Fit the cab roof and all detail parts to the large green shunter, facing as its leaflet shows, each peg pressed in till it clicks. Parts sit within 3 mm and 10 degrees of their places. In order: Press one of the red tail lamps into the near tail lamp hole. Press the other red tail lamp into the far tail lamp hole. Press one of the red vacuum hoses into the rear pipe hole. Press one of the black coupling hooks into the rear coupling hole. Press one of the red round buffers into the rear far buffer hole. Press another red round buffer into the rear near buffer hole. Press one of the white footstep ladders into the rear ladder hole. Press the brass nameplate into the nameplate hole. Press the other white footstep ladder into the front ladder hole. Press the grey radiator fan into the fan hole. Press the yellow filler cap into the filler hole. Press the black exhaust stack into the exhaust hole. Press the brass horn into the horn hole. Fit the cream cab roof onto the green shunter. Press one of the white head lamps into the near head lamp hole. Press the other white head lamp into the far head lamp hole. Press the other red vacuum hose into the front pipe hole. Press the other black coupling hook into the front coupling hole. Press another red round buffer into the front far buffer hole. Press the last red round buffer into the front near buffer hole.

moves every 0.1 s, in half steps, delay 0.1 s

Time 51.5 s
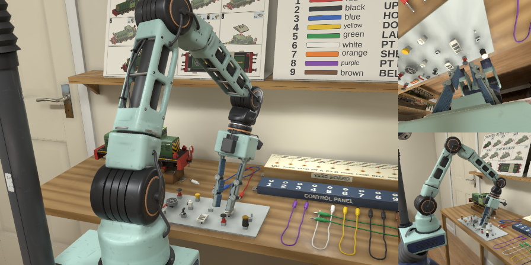C517 R509623490474591468580502440029e481504464

hold
hold
hold
hold
hold
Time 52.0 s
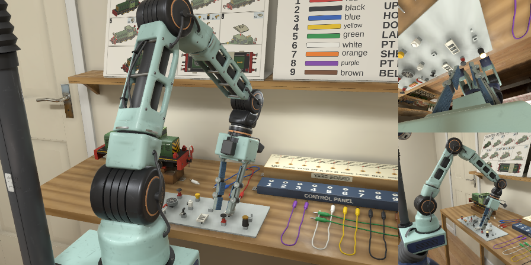C517 R509624489474591467579500439029e481504464

R499500501
R497500503
hold
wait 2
R501514501
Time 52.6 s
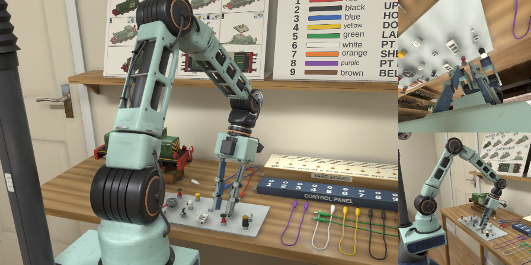C517 R509624489474591467579500439029e481504464

R501526501
R503524500
R501516499
hold
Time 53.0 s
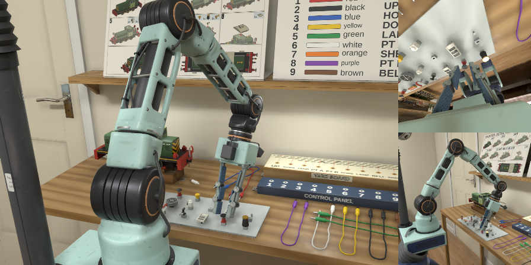C517 R509628490474591467579500439029e482506467

hold
R500500500501500499471
R500500500
hold
